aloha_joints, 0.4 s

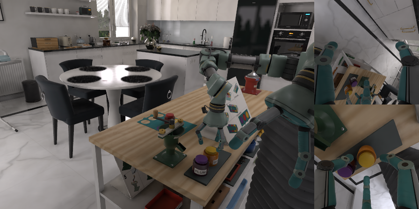R joints 94 32 -107 120 -121 90 78, 408 -117 108, 0 0 -100, -96 28 0, 72, tips 0 -44 147, 38 22 147, -38 22 147. L joints 94 57 -67 130 -150 129 45, 479 283 331, 54 8 -84, 76 39 52, 142, tips 0 82 147, 71 -41 147, -71 -41 147. Torso joints 362. Base. Camera 713 624 566, -9 -93 -36, -100 8 3
[1.638, 1.003, -1.163, 2.272, -2.625, 2.244, 0.787, 1.00, 0.000, 0.082, 0.147, 0.071, -0.041, 0.147, -0.071, -0.041, 0.147, 1.637, 0.554, -1.870, 2.093, -2.119, 1.564, 1.360, 0.51, 0.000, -0.044, 0.147, 0.038, 0.022, 0.147, -0.038, 0.022, 0.147, 0.362, 0.000, 0.000, 0.000]

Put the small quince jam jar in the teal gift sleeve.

[1.638, 1.003, -1.163, 2.272, -2.625, 2.244, 0.787, 1.00, 0.000, 0.082, 0.147, 0.071, -0.041, 0.147, -0.071, -0.041, 0.147, 1.587, 0.546, -1.891, 2.073, -2.164, 1.536, 1.374, 0.41, 0.000, -0.036, 0.147, 0.032, 0.018, 0.147, -0.031, 0.019, 0.147, 0.362, 0.000, 0.000, 0.000]
